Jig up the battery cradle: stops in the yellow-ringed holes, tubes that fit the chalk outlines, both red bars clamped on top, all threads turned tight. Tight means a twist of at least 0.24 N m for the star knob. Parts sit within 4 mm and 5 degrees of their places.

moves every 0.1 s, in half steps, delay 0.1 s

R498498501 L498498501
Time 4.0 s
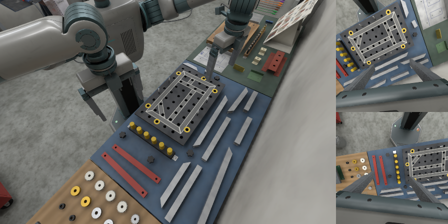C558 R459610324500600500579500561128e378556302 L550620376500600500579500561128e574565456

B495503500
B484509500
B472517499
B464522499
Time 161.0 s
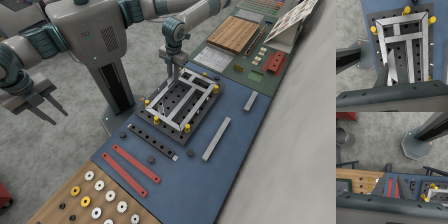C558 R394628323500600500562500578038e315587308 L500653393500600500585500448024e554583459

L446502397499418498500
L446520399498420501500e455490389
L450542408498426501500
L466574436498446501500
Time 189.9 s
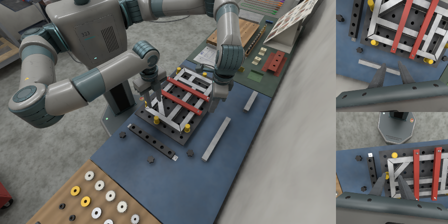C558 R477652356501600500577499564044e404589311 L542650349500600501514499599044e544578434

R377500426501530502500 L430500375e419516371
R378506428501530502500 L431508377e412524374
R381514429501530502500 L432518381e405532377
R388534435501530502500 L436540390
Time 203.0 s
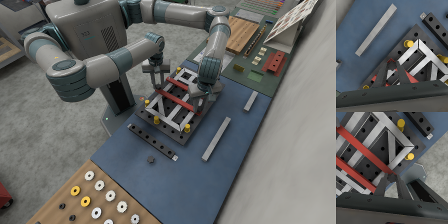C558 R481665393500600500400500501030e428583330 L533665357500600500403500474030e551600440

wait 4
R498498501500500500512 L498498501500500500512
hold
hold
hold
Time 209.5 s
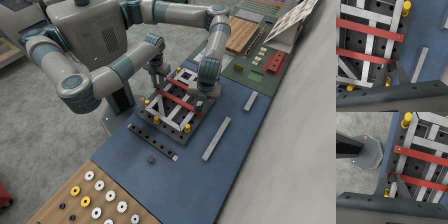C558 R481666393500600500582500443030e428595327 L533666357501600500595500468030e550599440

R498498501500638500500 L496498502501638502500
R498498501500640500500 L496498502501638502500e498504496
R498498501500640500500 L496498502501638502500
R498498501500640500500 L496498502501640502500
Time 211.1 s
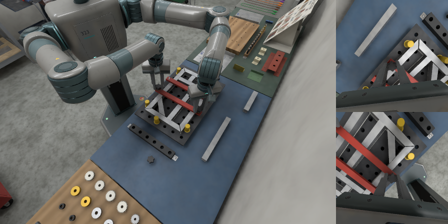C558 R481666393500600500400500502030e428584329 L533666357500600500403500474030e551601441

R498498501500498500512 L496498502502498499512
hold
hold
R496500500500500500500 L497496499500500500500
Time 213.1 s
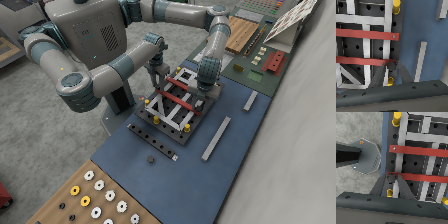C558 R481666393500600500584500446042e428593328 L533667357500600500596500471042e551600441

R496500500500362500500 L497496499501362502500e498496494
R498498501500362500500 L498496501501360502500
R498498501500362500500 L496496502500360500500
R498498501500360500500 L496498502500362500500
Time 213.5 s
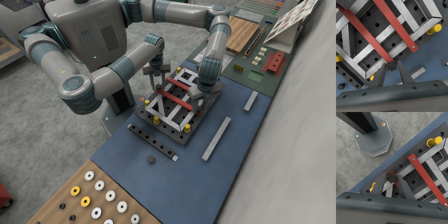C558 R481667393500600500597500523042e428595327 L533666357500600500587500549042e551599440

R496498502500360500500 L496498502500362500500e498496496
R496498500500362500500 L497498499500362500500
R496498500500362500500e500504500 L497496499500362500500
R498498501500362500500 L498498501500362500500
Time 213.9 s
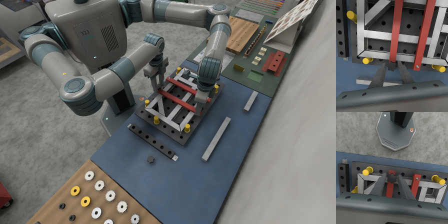C558 R481667393500600500551500586042e428597327 L533666357500600500525500597042e551598441

R498498501500362500500 L496498502500362500500
R498498501500362500500 L496498502500360500500e498496494
R498498501500382500500 L496498502500382500500
R497498499499424498500 L497498499500424500500
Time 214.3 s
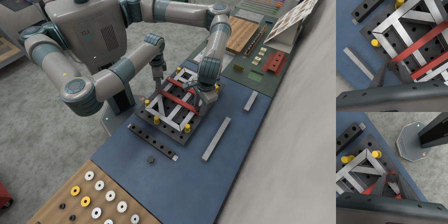C558 R481667393500600500474500596042e428598327 L533667357500600500448500585042e551598440

L498498501500464500500
R496498500500488500500
hold
hold
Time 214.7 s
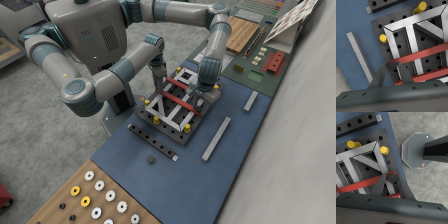C558 R481667393500600500451500587042e428599327 L533667357500600500429500570042e551597440

R498498501500500500476 L496498500500500500476
hold
hold
hold
R498498501499520498500 L496496500500520500500
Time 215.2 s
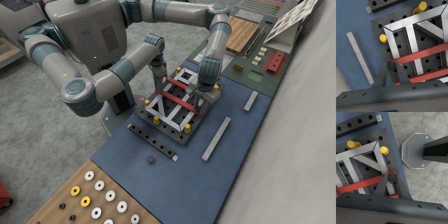C558 R481666393500600500451500587030e428599327 L533667357500600500429500570030e551597440

R498498501499562498500 L496498500500562500500
R498498501500602500500 L496498500500604500500
R498498501500626500500 L496498500500628500500e498502496
R498498501500636500500 L496498500500636500500
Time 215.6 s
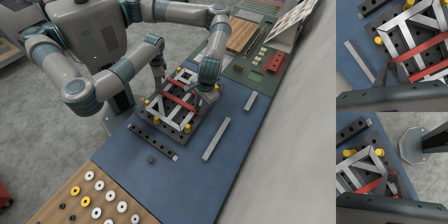C558 R481667393500600500477500597030e428599327 L533667357500600500451500587030e551598440

R498498501500638500500 L496498500500638500500
R498498501500638500500 L496498502500640500500
R498498501500638500500e501486502 L496498502500640500500e498506496
R498498501500638500500 L496498502500642500500
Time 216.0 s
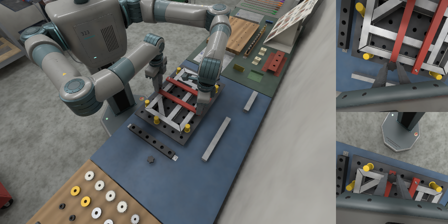C558 R481667393500600500553500585030e428598327 L533667357500600500527500596030e551599440

R498498501500638500500 L496498502500640500500
R498498501500638500500 L496498502500640500500
R498498501500640500500 L496498502500640500500e499504498
R498498501500640500500 L496498502500640500500
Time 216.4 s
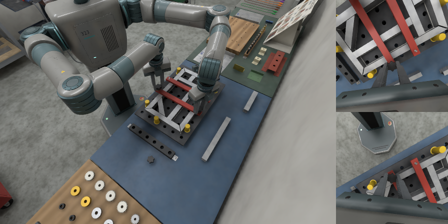C558 R481667393500600500598500521030e428595327 L533667357500600500588500547030e551600440

R498498501500638500500 L496498502500640500500
R498498501500638500500 L496498502500640500500e499504498
R498498501500638500500 L496498502500640500500
R498498501500638500500 L496498502500638500500
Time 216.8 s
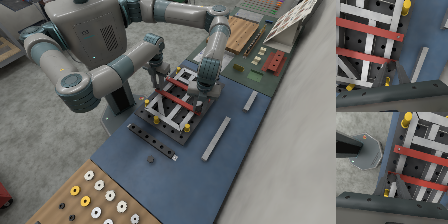C558 R481667393500600500583500444030e428593328 L532667357500600500595500468030e551600440

R498498501500638500500 L496498502500638500500e499504498
R498498501500640500500 L498498501500638500500
R498498501500640500500 L498498501500640500500
R498498501500640500500 L498498501500640500500e498504496
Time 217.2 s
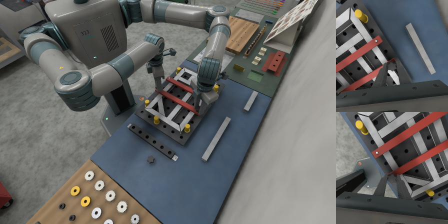C558 R481667393500600500517500401030e428591328 L532667357500600500543500409030e551600440

R498498501500638500500 L498498501500638500500
R498498501500638500500e498484501 L498498501500638500500
R498498501500638500500 L498498501500638500500
R498498501500638500500 L498498501500640500500
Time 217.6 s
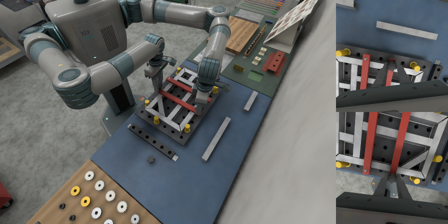C558 R481667393500600500440500420030e428589328 L532667357500600500464500407030e551601440

R498498501500638500500 L498498501500640500500e498502496
R498498501500618500500 L498498501500618500500
R498498501500576500500 L498498501500576500500
hold
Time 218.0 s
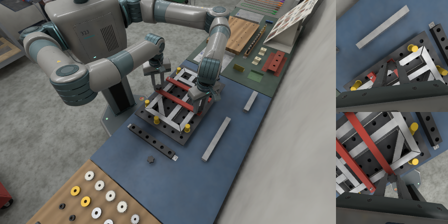C558 R481667393500600500401500485030e428586329 L532667357500600500409500459030e551601441

R498498501499512498500
hold
hold
hold
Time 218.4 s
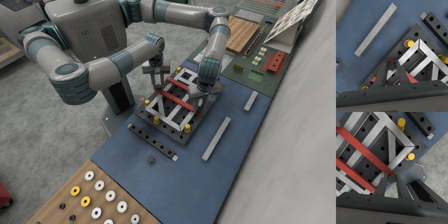C558 R481667393500600500400500501030e428585329 L533667357500600500403500474030e551601441

R498498501500500500512 L497498499500500500512
hold
hold
hold
R496498500499496498500 L496496502500496500500
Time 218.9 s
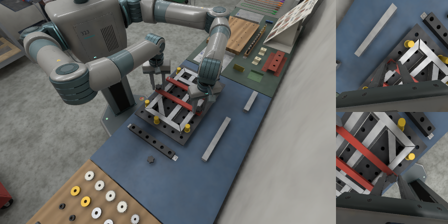C558 R482667393500600500400500501042e428585329 L533667357500600500403500474042e551601440

R496498500499460498500 L496496502500460500500
R496498502500416500500 L496496502500416500500
R496500502500382500500 L496498502500382500500e498498496
R498500501500368500500 L498498501500368500500
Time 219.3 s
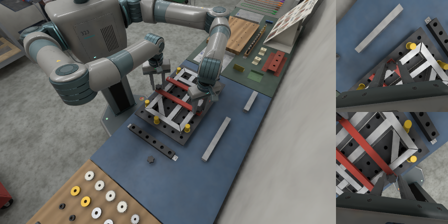C558 R481667393500600500402500481042e428586329 L533667357500600500410500456042e551601440

R497500499500364500500 L498498501502364499500
R498498501500362500500e501516497 L496498502502362499500
R498498501500362500500 L496498500500362500500
R498498501500362500500 L496498500500362500500e498496496
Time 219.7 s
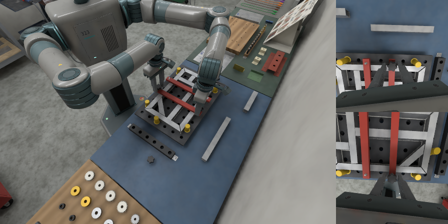C558 R481667393500600500443500418042e428589328 L533667357500600500467500406042e551601440

R496498502500362500500 L498498501500362500500
R496498500500362500500 L498498501500362500500
R496498500500362500500 L498498501500362500500
R497498499500362500500 L496498502502362499500e498500494
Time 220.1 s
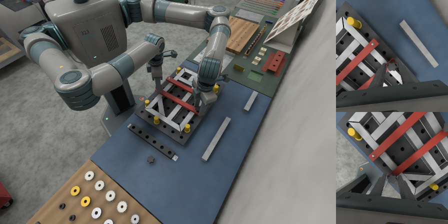C558 R481667393500600500520500402042e428591328 L533667357500600500545500411042e551600440

R498498501500360500500 L496498502502360499500
R498498501500360500500 L496496502500360500500e498496496
R498498501500362500500 L496498502500362500500
R498498501500362500500 L498498501500362500500e498498496
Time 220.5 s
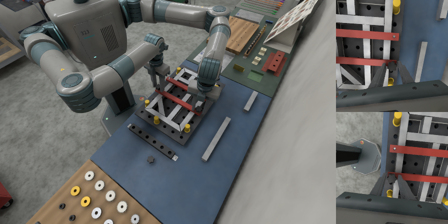C558 R481667393500600500585500447042e428594328 L532667357500600500596500471042e551600440

R498498501500362500500 L497498499500362500500
R496498500500362500500 L497496499500362500500e498496494
R496498500500362500500 L496498500500362500500
R496498500500362500500 L496496502500362500500
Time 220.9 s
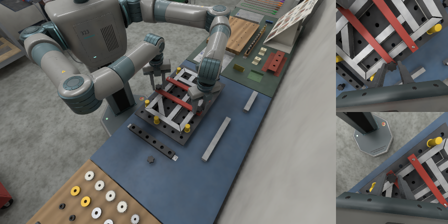C558 R482667393500600500597500524042e428596327 L533667357500600500587500549042e551599440

R498498501500362500500 L498496501500360500500e498498496
R498500501500360500500 L498496501500360500500
R498500501500360500500 L498498501500362500500
R496500502500362500500 L496498500500362500500e498496494
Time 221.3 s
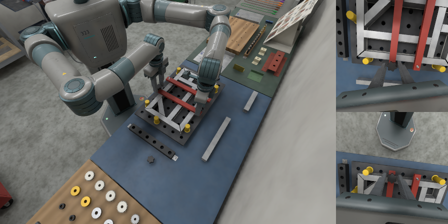C558 R481667393500600500550500587042e428598327 L533667357500600500525500597042e551599440

R498498501500362500500 L496498500500362500500
R498498501499366498500 L497498499500366500500
R497496499499402498500 L498498501500402500500
R496498500500444500500 L498498501500446500500
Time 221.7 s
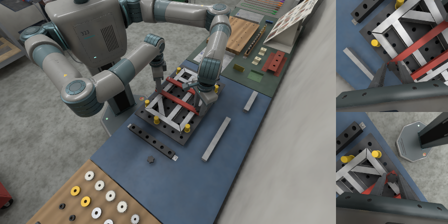C558 R482667393500600500473500596042e428599327 L532667357500600500448500586042e551598440

hold
L496498502500494500500
hold
R498498501499502498476 L496498502500500500476
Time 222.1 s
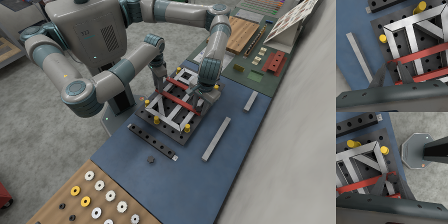C558 R481667393500600500450500587042e428600327 L533667357500600500429500571042e551598440

hold
hold
hold
R498498501500504500500 L498498501499506498500
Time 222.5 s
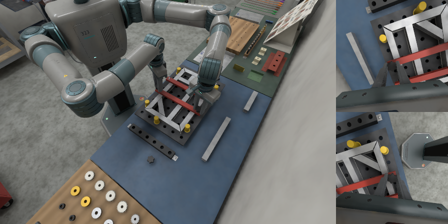C558 R481667393500600500451500587030e428600327 L533667357499600500429500571030e551598440

R498498501500540500500e500492500 L498498501499540498500e498496494
R498498501500584500500 L498498501500584500500
R498498501499618498500 L498498501500616500500
R498498501500632500500 L496498502499632498500
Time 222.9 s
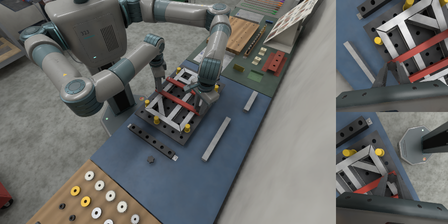C558 R481667393500600500477500597030e428598327 L533667357499600500452500588030e551598440

R498498501500636500500 L496498502499636498500e499502498
R498498501500638500500 L496498502500638500500
R498498501500638500500 L496498502500638500500
R498498501500638500500 L496498502498638501500
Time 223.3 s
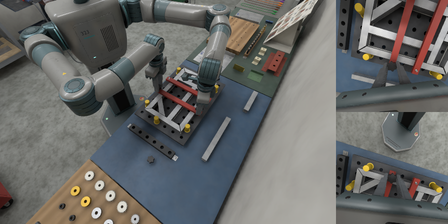C558 R481667393500600500553500585030e428597327 L533667357500600501528500596030e551599440

R498498501500638500500 L496498502498640501500e499502498
R498498501500640500500 L496498502498640501500
R498498501500640500500e501490502 L496498502498638501500
R498498501500640500500 L496498502498638501500
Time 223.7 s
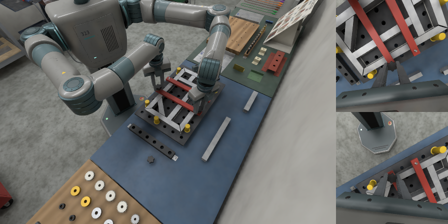C558 R481667393500600500598500521030e428596327 L533667357500600500589500546030e551599440

R498498501500638500500 L496498502500638500500
R498498501500638500500 L496498502501640502500
R498498501500638500500 L496498502501638502500
R498498501500638500500 L496498502501638502500e498504496
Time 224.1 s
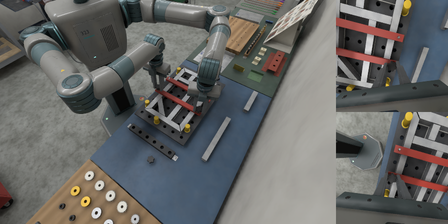C558 R481667393500600500583500444030e428594327 L533667357500600500595500468030e551600440

R498498501500638500500e497488499 L496498502501638502500
R498498501500640500500 L496498502501640502500
R498498501500640500500 L496498502501640502500
R498498501500640500500 L496498502501638502500
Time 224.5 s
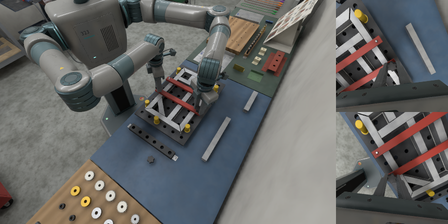C558 R481667393500600500517500401030e428592328 L533667357500600500542500409030e551600440

R498498501500638500500 L496498502500638500500e498502496
R498498501500638500500e498484501 L496498502500638500500
R498498501500638500500 L496498502500638500500
R498498501500638500500 L496498502500638500500
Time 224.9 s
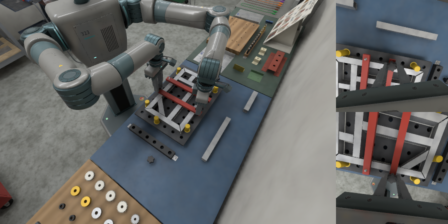C558 R481667393500600500441500420030e428590328 L533667357500600500464500407030e551600441

R498498501500638500500 L496498502502640499500
R498498501500634500500 L496498502500634500500
R498498501500600500500 L496498502500598500500
L496498502500556500500
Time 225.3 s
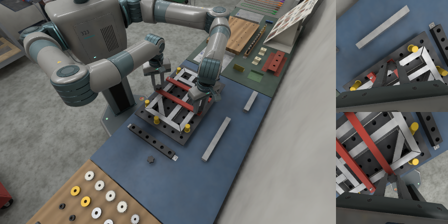C558 R481667393500600500401500485030e428586329 L533667357500600500409500459030e551601441

hold
hold
hold
hold
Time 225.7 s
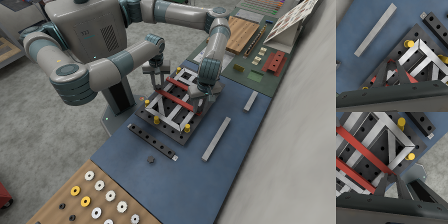C558 R481667393500600500400500501030e428586329 L533667357500600500403500474030e551602441

R498498501500500500512 L496498502500498500512
hold
hold
hold
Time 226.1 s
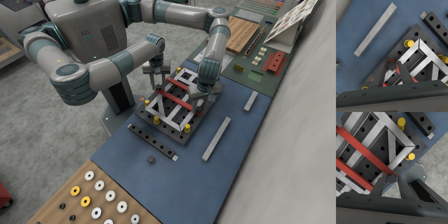C558 R482667393500600500400500501042e428586329 L532667357500600500403499474042e551602441

R496498500499480498500 L497496499500480500500
R496498500499438498500 L497498499502438499500e497494493
R496498502500398500500 L497498499502398499500
R498498501500374500500 L497498499500374500500
